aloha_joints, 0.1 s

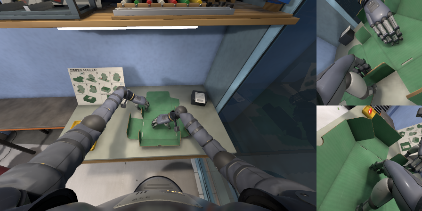R joints 25 12 -35 78 55 -69 -58, 495 -24 14, 2 2 -100, 12 99 2, 96, tips 15 -12 122, 21 105 124, 4 110 125, -13 107 122, -28 103 103. L joints 53 10 -34 30 75 -72 -93, 640 121 48, 7 -6 -100, -2 100 -6, 32, tips 15 -23 124, 21 -70 125, 4 -71 125, -13 -71 121, -27 -73 109. Torso joints 798. Base. Head 0 50. Camera 124 0 705, 64 0 -77, 0 -100 0
[0.930, 0.166, -0.599, 0.525, 1.307, -1.257, -1.624, 0.33, 0.015, -0.023, 0.124, 0.021, -0.070, 0.125, 0.004, -0.071, 0.125, -0.013, -0.071, 0.121, -0.027, -0.073, 0.109, 0.442, 0.214, -0.616, 1.354, 0.959, -1.210, -1.011, 1.00, 0.015, -0.012, 0.122, 0.021, 0.105, 0.124, 0.004, 0.110, 0.125, -0.013, 0.107, 0.122, -0.028, 0.103, 0.103, 0.798, 0.000, 0.000, 0.000, -0.001, 0.874]

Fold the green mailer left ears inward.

[0.945, 0.155, -0.598, 0.490, 1.308, -1.254, -1.641, 0.33, 0.015, -0.023, 0.124, 0.021, -0.069, 0.125, 0.004, -0.071, 0.125, -0.013, -0.071, 0.121, -0.027, -0.073, 0.109, 0.443, 0.208, -0.623, 1.313, 0.954, -1.205, -1.026, 0.94, 0.015, -0.007, 0.123, 0.021, 0.106, 0.124, 0.004, 0.091, 0.128, -0.013, 0.107, 0.122, -0.028, 0.104, 0.102, 0.797, 0.000, 0.000, 0.000, -0.001, 0.874]
